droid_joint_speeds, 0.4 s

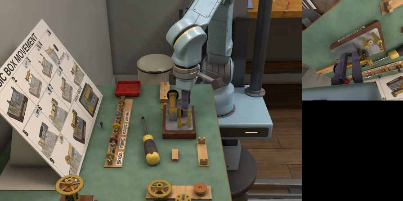R joints 3 18 -19 87 -21 91 58, 523 -139 68, 0 0 -100, 96 -29 0, 13. Torso joints 267. Base. Camera 1441 -172 641, -85 -6 -52, -5 100 -4

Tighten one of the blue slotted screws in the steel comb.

[0.19, -0.04, 0.29, 0.03, -0.08, -0.03, -1.51, 1.00, 0.000, 0.000, 0.000, 0.000]
